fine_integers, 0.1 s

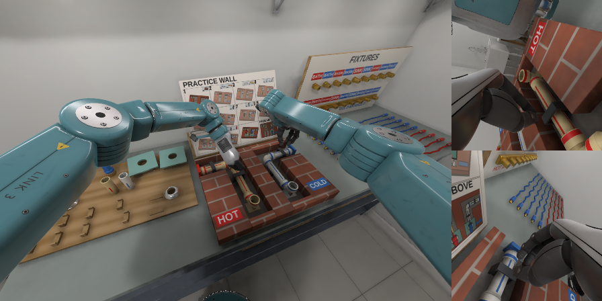R 646 -252 98, -1 -3 -100, 28 -96 2, 11, tips 16 34 124, 24 60 125, 7 60 125. L 515 -47 89, 16 -44 -88, 93 36 -1, 0, tips 15 -40 124, 17 -50 125, 7 -43 70. Base. Head 0 43. Camera 154 0 509, 73 0 -68, 0 -100 0
64551,-25159,9797,30865,4351,-248,1130,1560,3406,12419,2402,6027,12536,668,6045,12495,51511,-4746,8913,15391,22350,-3932,0,1474,-4005,12391,1677,-5038,12509,658,-4350,6951,0,0,0,-16,7512

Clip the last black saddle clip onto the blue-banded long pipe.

64571,-25160,9760,30864,4351,-253,1139,1560,3380,12423,2428,5997,12562,658,5988,12485,51537,-4770,9725,15401,22355,-3956,176,1530,-3404,12438,1575,-5958,12555,657,-4385,7408,-5,-1,0,-10,7511
